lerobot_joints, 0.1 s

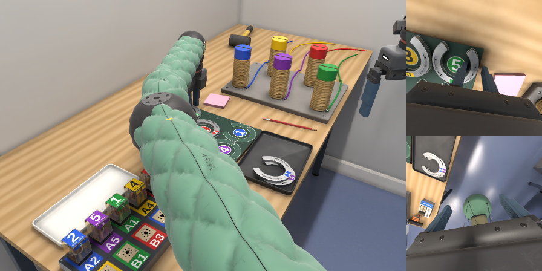R joints 96 41 -83 120 -81 97 -100, 636 -88 263, 0 0 -100, 0 -100 0, 110. L joints 81 17 -80 33 79 -86 65, 1093 261 24, 0 0 -100, 76 -65 0, 33. Torso joints 612. Camera 142 364 592, 80 -12 -59, -14 -99 1
{"right_j1.pos": 95.7, "right_j2.pos": 40.9, "right_j3.pos": -82.7, "right_j4.pos": 120.1, "right_j5.pos": -81.3, "right_j6.pos": 97.3, "right_j7.pos": -99.9, "right_grip.pos": 100, "left_j1.pos": 80.7, "left_j2.pos": 16.8, "left_j3.pos": -80.1, "left_j4.pos": 33.1, "left_j5.pos": 79.2, "left_j6.pos": -85.8, "left_j7.pos": 65.1, "left_grip.pos": 30, "t1.pos": 612.0}

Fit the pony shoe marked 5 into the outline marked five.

{"right_j1.pos": 95.7, "right_j2.pos": 40.8, "right_j3.pos": -82.7, "right_j4.pos": 120.2, "right_j5.pos": -81.3, "right_j6.pos": 97.3, "right_j7.pos": -99.9, "right_grip.pos": 100, "left_j1.pos": 81.0, "left_j2.pos": 17.1, "left_j3.pos": -79.9, "left_j4.pos": 33.8, "left_j5.pos": 79.2, "left_j6.pos": -86.2, "left_j7.pos": 65.5, "left_grip.pos": 30, "t1.pos": 612.2}
